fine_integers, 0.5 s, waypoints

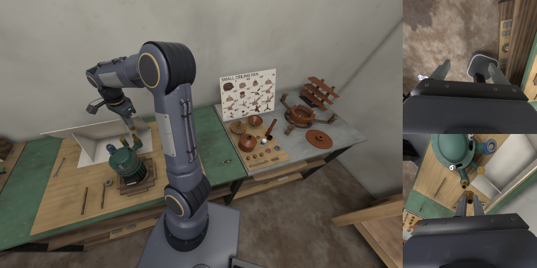R 403 -431 308, 0 0 -100, 96 -30 0, 15. L 436 400 324, 0 -1 -100, 26 -96 1, 92. Base. Head -76 52. Camera -10 -74 793, 14 -60 -78, -97 -24 0
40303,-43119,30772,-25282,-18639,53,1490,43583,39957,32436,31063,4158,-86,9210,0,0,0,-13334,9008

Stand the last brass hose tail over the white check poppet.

49097,-34819,30272,-24863,-19076,14,0,43590,39905,32449,31059,4158,-89,9210,-23,-2,-3,-13330,9008
